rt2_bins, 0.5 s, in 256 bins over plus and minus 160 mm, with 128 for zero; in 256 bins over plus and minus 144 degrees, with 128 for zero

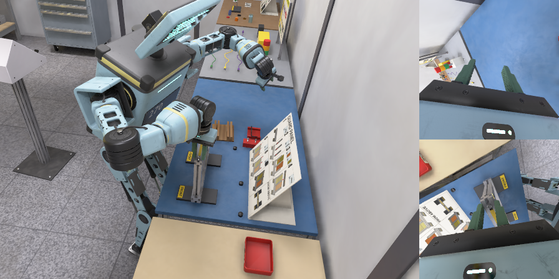R 377 -164 256, 0 -1 -100, -99 -16 0, 24. L 397 559 229, 0 64 -77, -30 -74 -61, 59. Base. Camera 775 -950 1043, -33 71 -63, 88 46 6

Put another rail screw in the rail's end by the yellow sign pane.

0 122 108 145 128 130 133 199 144 61 89 116 123 138 155 128 128 128
